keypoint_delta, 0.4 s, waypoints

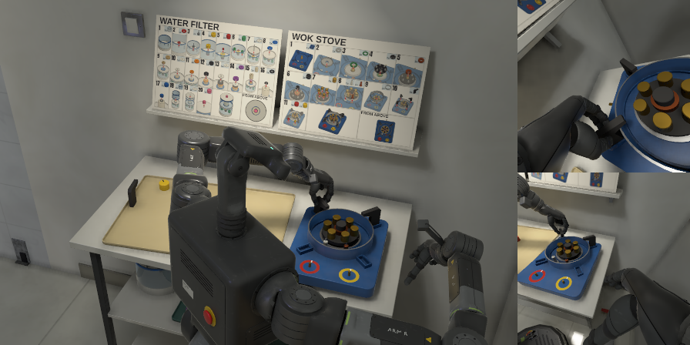R 410 1109 1199, -49 86 9, 36 11 92, 96, tips 15 -12 123, 21 106 124, 4 106 125, -13 107 122, -28 104 102. L 208 1195 1611, 1 100 0, -90 1 -44, 12, tips 14 -33 124, 23 -59 125, 7 -59 125, -10 -43 56, -22 -41 51. Base. Camera 1309, 0 56 83, 100 0 0

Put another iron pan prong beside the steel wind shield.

R500500501499499499499500499 L500485500488500494512500506t500507500i500493500m500492500r500501504l500502503 B500500500
